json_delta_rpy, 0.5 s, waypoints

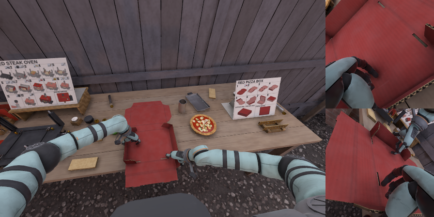R 339 -111 14, 6 9 -99, 58 81 11, 40, tips 12 3 98, 13 75 98, 5 37 62. L 469 129 22, -6 39 -92, -14 91 39, 40, tips 13 -3 98, 13 -76 98, 5 -37 63. Base. Head -8 44. Camera 83 -11 696, 70 -10 -71, -14 -99 0

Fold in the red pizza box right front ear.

{"right": {"position": {"x": 19.3, "y": 30.9, "z": 14.1}, "rotation": {"roll": -0.5, "pitch": 0.0, "yaw": -21.9}, "index": {"index_x": -0.2, "index_y": 0.1, "index_z": -0.1}, "middle": {"middle_x": 0.0, "middle_y": 0.2, "middle_z": 0.4}}, "left": {"position": {"x": 0.0, "y": 1.2, "z": -1.8}, "rotation": {"roll": 0.4, "pitch": 0.1, "yaw": 0.1}, "grip": 0.54, "thumb": {"thumb_x": 0.7, "thumb_y": 0.1, "thumb_z": -0.2}, "index": {"index_x": 0.2, "index_y": -5.6, "index_z": 0.2}, "middle": {"middle_x": 0.0, "middle_y": -0.2, "middle_z": -0.1}}, "base": {"forward": -0.2, "left": 0.9, "turn_left": 0.0}}
